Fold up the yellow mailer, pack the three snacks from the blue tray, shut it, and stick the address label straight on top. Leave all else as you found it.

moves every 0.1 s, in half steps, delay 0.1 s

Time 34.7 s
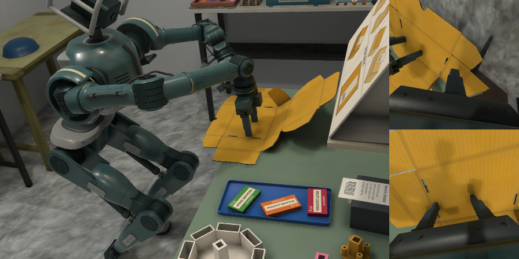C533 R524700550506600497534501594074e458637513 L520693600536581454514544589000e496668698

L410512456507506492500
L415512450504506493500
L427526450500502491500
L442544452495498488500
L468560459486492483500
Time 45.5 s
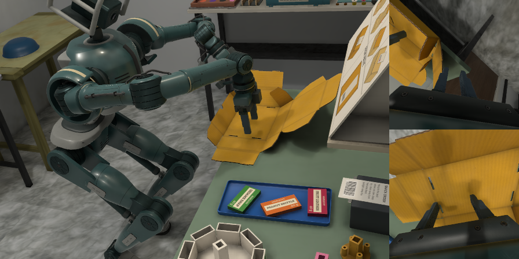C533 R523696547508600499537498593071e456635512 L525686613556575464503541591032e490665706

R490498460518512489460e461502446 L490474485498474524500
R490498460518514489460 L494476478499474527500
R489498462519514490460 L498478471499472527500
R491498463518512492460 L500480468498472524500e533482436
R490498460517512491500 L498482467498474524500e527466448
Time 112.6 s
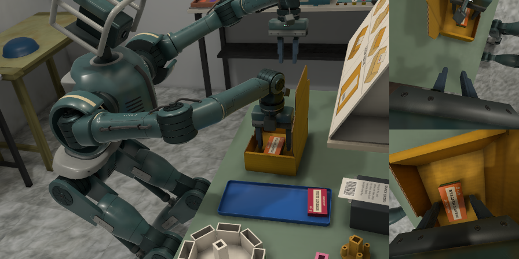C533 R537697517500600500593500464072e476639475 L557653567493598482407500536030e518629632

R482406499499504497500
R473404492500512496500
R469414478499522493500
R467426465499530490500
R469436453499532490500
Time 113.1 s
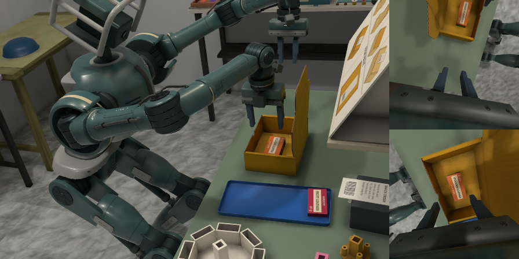C533 R532675515504600500589496455072e471628470 L557653567493598482407500537030e518629632

R473442441501534489500e452464455
R478448433501534489500
R483454424501534489500
R489462421502534488500
R495468419502532488500
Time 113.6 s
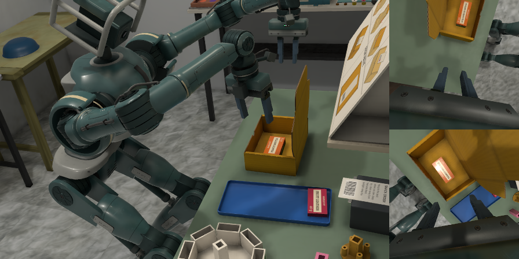C533 R525659498514599497570488429072e458619457 L557653567493598482407500536030e518629632

R501476416504532489500
R508484413505534487500
R516494415505534487500
R523504419505532487500
R532518426505532487500
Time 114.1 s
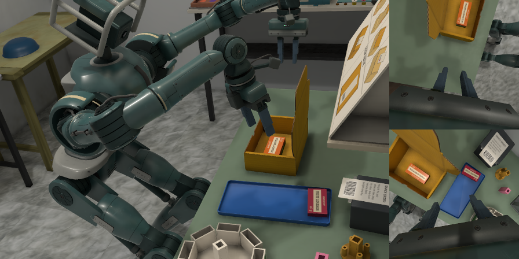C533 R526654475525597495542484410072e447620447 L557653567493598482407500536030e518629632

R540530433508532486500
R547542444508532486500
R552552456508532486500e513522498
R555558471511530485500e515522502
R557562484511530485500e522528506
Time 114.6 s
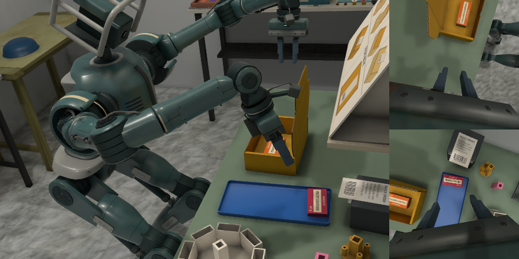C533 R537663458535593492510488401072e447626444 L557653567493598482407500537030e518629632

R556566495511530485500
R555570504511528485500
R545570505510524487500
R529572505508516491500
R514554503503508495500
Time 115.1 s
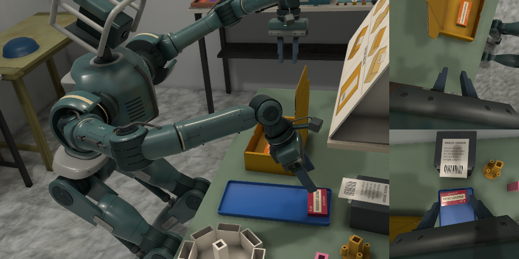C533 R552682456544589490482498402072e454635446 L557653567493598482407500536030e518629632

R505524503
hold
hold
hold
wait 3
R499518481495502502500
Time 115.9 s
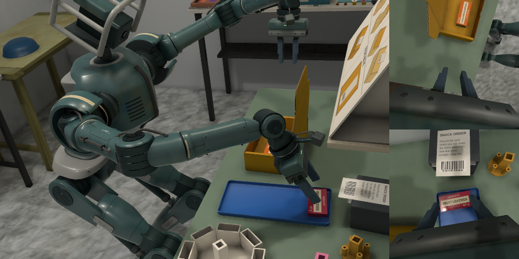C533 R553689456546588489478500402072e455639446 L557653567493598482407500536030e518629632

R498534467487502502500
R498536476
R498526492496500503500
R498514499
hold
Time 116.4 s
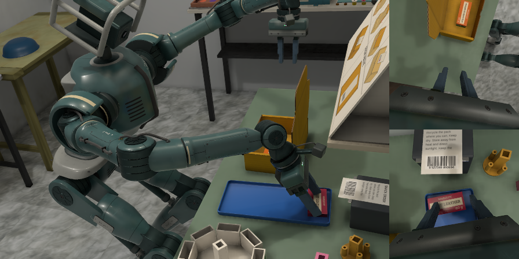C533 R553696451544588484477493403072e456641446 L557653567493598482407500536030e518629632

R500504500
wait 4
R500504496
R499504490
R496504486
R497504489
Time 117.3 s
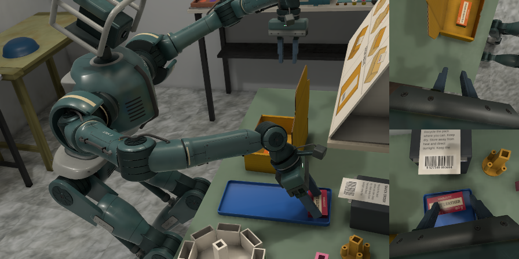C533 R553696450544588484477494403072e455641446 L557653567493598482407500536030e518629632

R498496495
R501488498
R505484516506500497500
R506488533512500495500
R504494525510500499500
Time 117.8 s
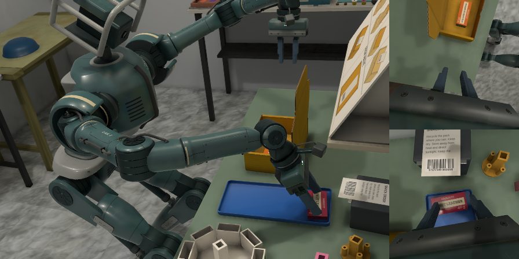C533 R553694451546588487477497403072e455641445 L557653567493598482407500536030e518629632

R503498511
hold
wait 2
R500500500500500500522
hold
hold
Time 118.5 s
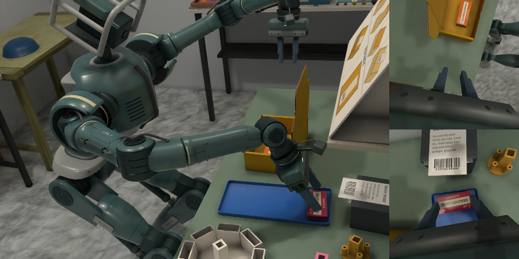C533 R553693454546588490477500403077e455641446 L557653567493598482407500536030e518629632

hold
hold
hold
R500506500
R500518500
R501526503
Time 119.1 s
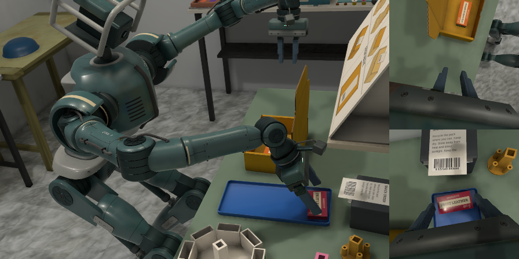C533 R553694454546588490477500403094e455641446 L557653567493598482407500536030e518629632

R501528503
R499520502
R500510500
hold
hold
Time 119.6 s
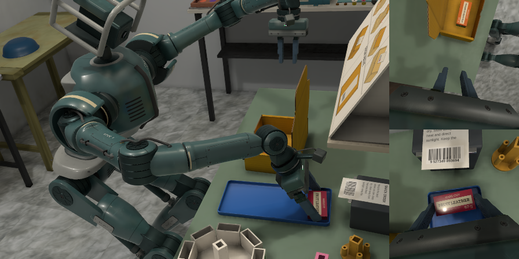C533 R554699454546588489477500403094e456644446 L557653567493598482407500536030e518629632

hold
R500500500500500500497
hold
R500500500500500500497
hold
R500500500500500500497
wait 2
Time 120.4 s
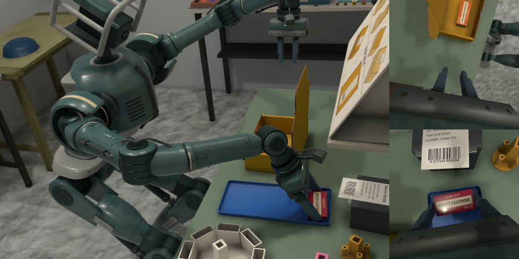C533 R554699454546588489477500403089e456644446 L557653567493598482407500536030e518629632

hold
R500500500500500500497
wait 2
R487464499
R468432500500502500500
R439430502498504499500e448456471
R414448507500506500500
R409454520502506501500
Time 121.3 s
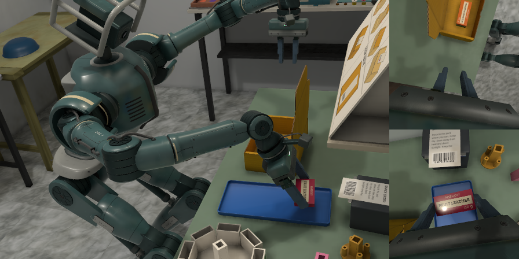C533 R544687455546588488475500403089e449637442 L557653567493598482407500536030e518629632

R416452540502504501500
R433456566499504502500
R450462585499506502500
R473468597500506500500
R490476604502506501500e544464536
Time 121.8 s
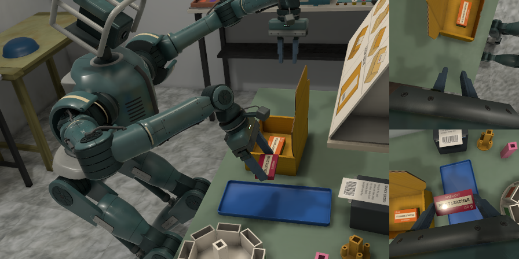C533 R525675471545588486470500405089e438630437 L557653567493598482407500536030e518629632

R504486608e559464549
R514492606500504500500e565468559
R521500606500506500500
R528508605
R531522600502504501500
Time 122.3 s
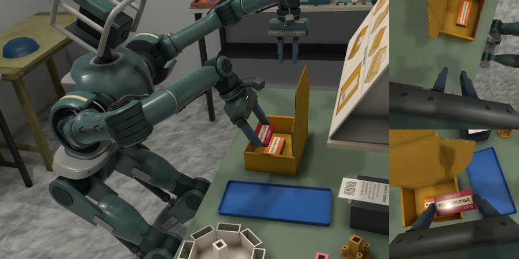C533 R529672500544588483466500406089e454622451 L557653567493598482407500536030e518629632

R532536589
R532564562
R527584526
R516578504
R507558499
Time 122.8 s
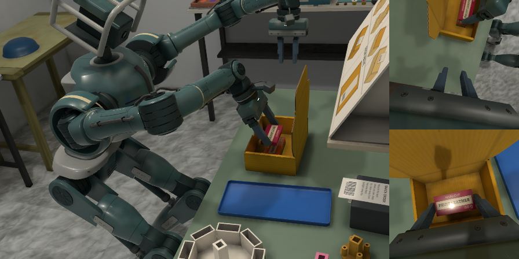C533 R537688517543588483464500407089e469627467 L557653567493598482407500536030e518629632

R503530499
hold
hold
hold
R500502500500500500511 L502498492500500500496
R498494499 L504496484499498497500
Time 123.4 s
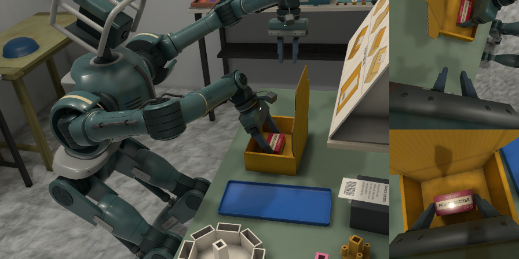C533 R538694517544588483464500407089e471631467 L557653567493598482407500536030e518629632

R491460500500496500500e487472495 L506496481
R484422500500492500500 L506496481499498497500
R482420492498482499500 L506496481
R486442481496470500500 L506496481497500498500
R488458477496466500500 L506496481497500496500
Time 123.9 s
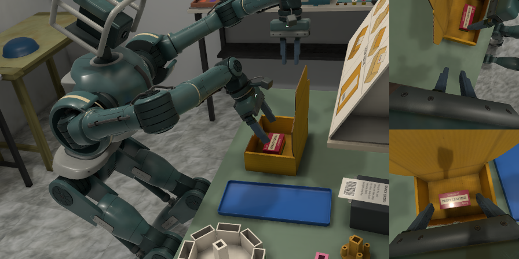C533 R535681516545588486471499404100e466624464 L558652562495598481406502535026e518628627

R489466478496466500500 L506496481499498497500
R490472476496464500500 L506496481499498497500
R492476477496464500500 L507496483
R492476477496466500500 L505496482499498497500
R492476477496466500500 L506496481497498496500
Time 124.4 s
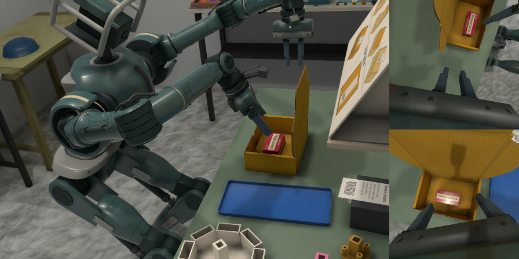C533 R532671510548587498505495400100e457624454 L560651557497598480406505534026e519627623

R492474477496466500500 L506496481
R492474477496466500500 L508496482498498499500
R492474477496466500500 L507496483499498497500
R490476476496464500500 L506498481
R490476476496466500500 L508498482498498499500
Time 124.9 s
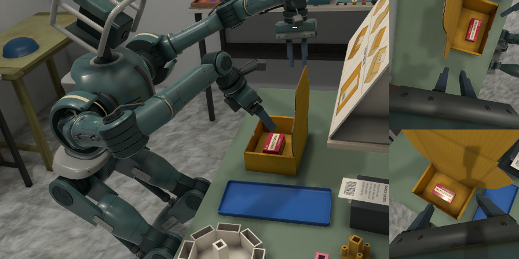C533 R529664504547587511537492408100e450626447 L562650552500598478406507533026e519626618

R492474477496466500500e482500487 L508498482498498499500
R492474477494464499500 L508498482
R493474475494464499500 L508500482499500497500
R496476475496466500500 L510500483
R499474477496466500500 L512500484
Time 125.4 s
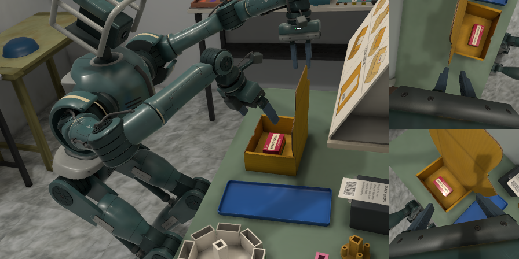C533 R527657497542588523566488426100e446627443 L564649547501597477406509532026e519625613

R506474473496466500500 L510502483
R518476469496466500500 L510502483
R541476463496468500500 L512502484
R563478462496472500500 L511502485
R575482464496478500500 L507502492
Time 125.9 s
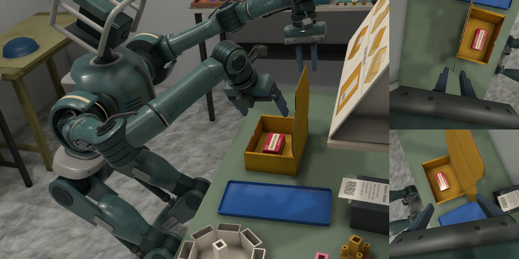C533 R531650488533589532586485451100e449628445 L567650542502597477406509532026e519625605

R578486463496484500500
R556492474497490498500 L500500500
R524498490498496499500
hold
hold
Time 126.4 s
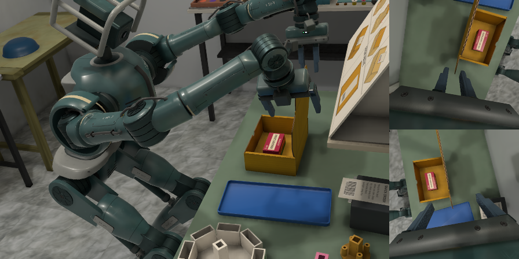C533 R546647481528589535592485464100e462626458 L568650541502597477406509532026e519625604

R503500504498500499460 L500504500499498502500
R510502524500500500460 L497522496502498508500
R518506546500500500460 L498542492506498515500
R523508554500500500460 L497548489506498515500
R523506557500500500460 L496540491504500509500
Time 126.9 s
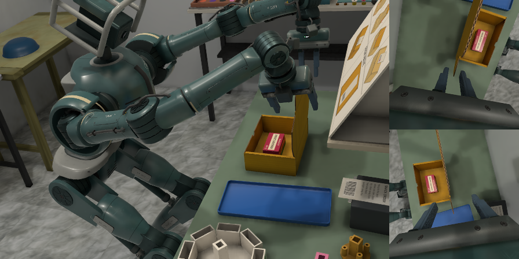C533 R549647486528590534592485464077e464626461 L567655540496598479405503530026e519627601

R523506557500500500460 L497522496503500506500
R519506552500500500460 L500506500501500503500
R512504532501500498464
L500500500
R501498498500500500500
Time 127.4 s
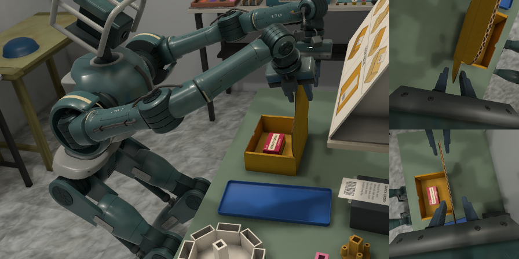C533 R554649500528589535592484465032e470626469 L567660539491598481405497530026e519630598

hold
R500500500
hold
R500500500500500500486 L500500500500500500474
hold
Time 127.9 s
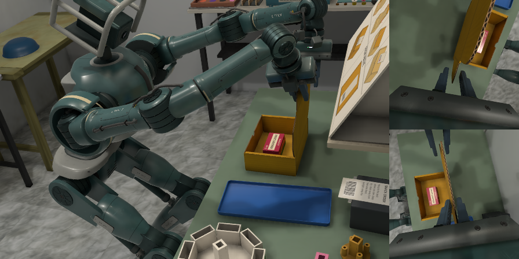C533 R554649500528589535592484465014e470626469 L567660539491598481405497530026e519630598

R500500500499500497500 L500502500
R496502500494502485500
R492502502489502471500
R490504501487502465500e455496438
R492504502487500465500
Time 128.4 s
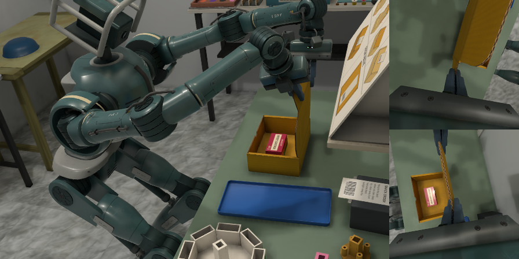C533 R553649500541586529589470465002e466627462 L567660539492598481405498530002e520630599

R494506503486500467500
R495506502488498468500
R495506502488498468500
R496506503488498468500
R496506503489498466500
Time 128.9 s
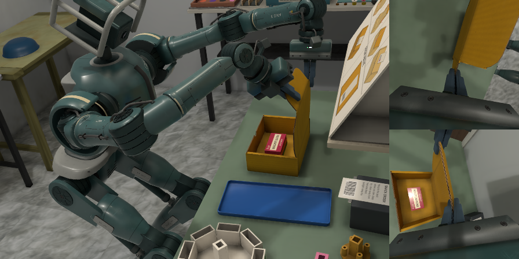C533 R551650500567572519574439471002e455626451 L567660539492598480405499531002e520630599

R496508503488498468500
R495508502488498468500
R496508503488496468500
R496508503488496468500
R496510503488496468500
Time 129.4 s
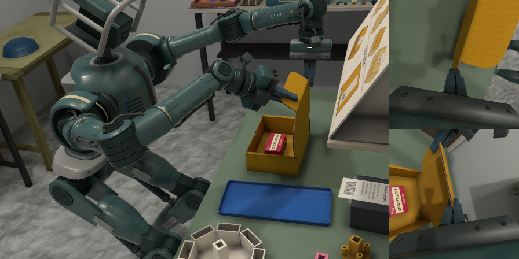C533 R551650501587548510549415480002e450629444 L567660539492598481405498531002e520630599

R496510503490496469500
R496510503491496472500 L502502501
R496508503494496485500e497518494
R498506503497496496500e494502494
hold
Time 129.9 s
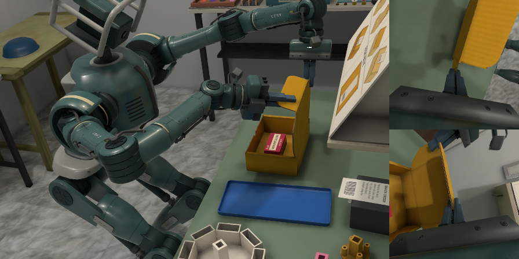C533 R550651501596527507527404489002e449637441 L567660539492598481405498531002e520630599

hold
R500504500507496516526
R499502497513496530500
R500498496513498535500
R501496494511500534500
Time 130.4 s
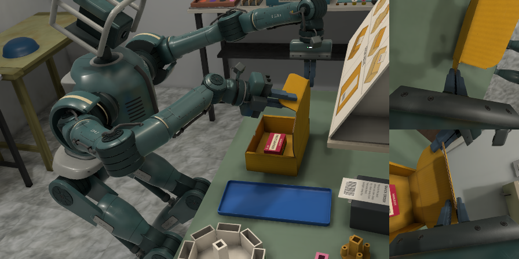C533 R550651501593537509538409485014e448633442 L567660539492598481405498531002e520630599

R501494494511500534500
R500494488514500533500
R494496474514500533500
R489498457513500535500
R485496448513500535500
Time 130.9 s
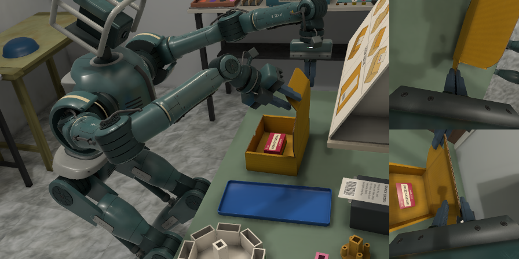C533 R550650497577562515564428475028e449627445 L567660539492598481405498530002e520630598

R483496445511500534500
R486500451508502534500
R491504463504502534500
R496504475499502534500
R498504478498504536500
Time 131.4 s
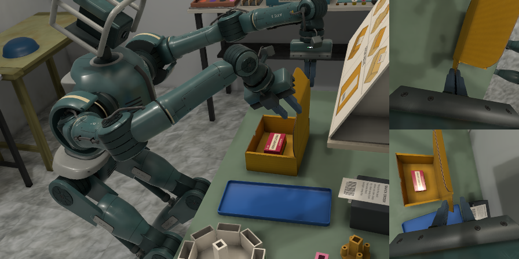C533 R545650483550584522585457469028e450626446 L567660539492598481405498530002e520630598

R500506484497504535500
R502506485495504534500
R502506485494504536500
R501506487495504534500
R499504493496504519500
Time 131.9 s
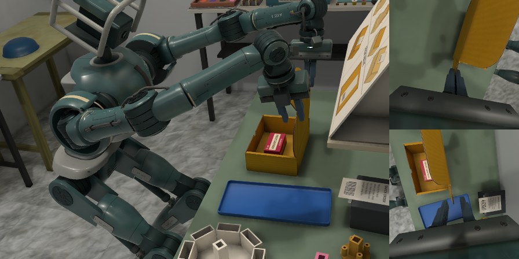C533 R545651479519596518594487467028e463622461 L567660539492598481405498530002e520630598

R499502497497502505500
hold
hold
hold
R501500498
R502512501501500503500
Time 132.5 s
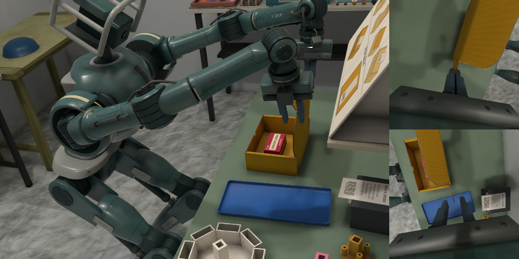C533 R545651479514598517594492466028e467622467 L567660539492598481405498530002e520630598

R504534505503498506500
R505546507504498509500
R504544509504498509500
R502532508502498508500
hold
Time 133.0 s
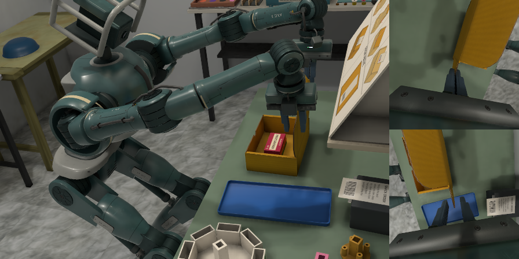C533 R546658480509598519594497467028e469626468 L567660539492598481405498530002e520630598

R500502500
hold
hold
R502500501500502500472
hold
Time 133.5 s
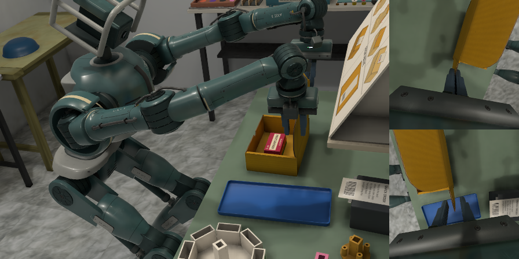C533 R546661480507598520595500468028e470627469 L567660539492598481405498530002e520630598

R500500500
hold
hold
hold
R500500500501508498500 L498502499500490500500
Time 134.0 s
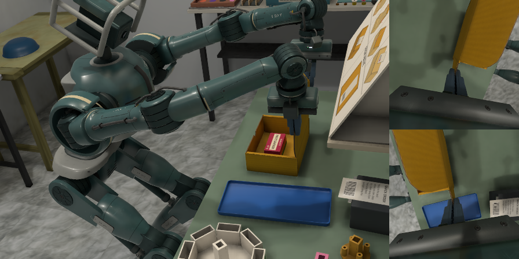C533 R546661480506598520594501467002e470627469 L567660539492598481405498530002e520630599

R496502503501522498500 L496502500499476497500
R494502503501532498500 L494502499499466497500
R493502505501536498500e474490469 L494502499499464497500
R493502505501536498500e473486474 L491502500501466498500
R492502507500536496500 L489502499500466500500
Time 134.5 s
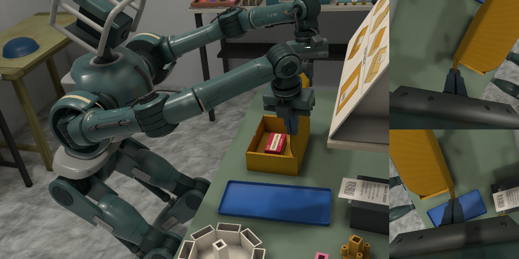C533 R544661481510598518585500448002e467626464 L566660539498598479400500509002e520629605

R492502507500536496500 L489502499500466500500
R493502508502536497500 L489502499498466499500
R493502508502538497500 L488502498498466499500
R493502508500538496500 L488502498498466499500
R495502509500536496500 L489502496498468499500
